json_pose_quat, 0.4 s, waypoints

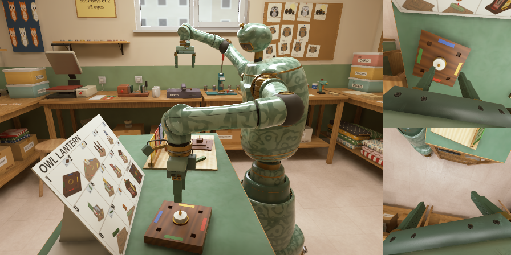R 504 -341 396, 1 2 -100, 82 57 2, 110. L 387 628 105, 1 0 -100, 0 -100 0, 56. Base. Camera 289 1186 481, 11 -94 -31, -99 -11 0
{"right": {"position": [0.504, -0.341, 0.396], "rotation": [0.000, 0.462, 0.887, 0.009], "gripper": 0.110}, "left": {"position": [0.387, 0.628, 0.105], "rotation": [0.001, -1.000, -0.001, -0.004], "gripper": 0.056}, "base": [0.000, 0.000, 0.000]}

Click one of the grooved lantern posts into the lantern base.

{"left": {"position": [0.409, 0.521, 0.136], "rotation": [-0.001, -0.968, -0.250, -0.002], "gripper": 0.034}}
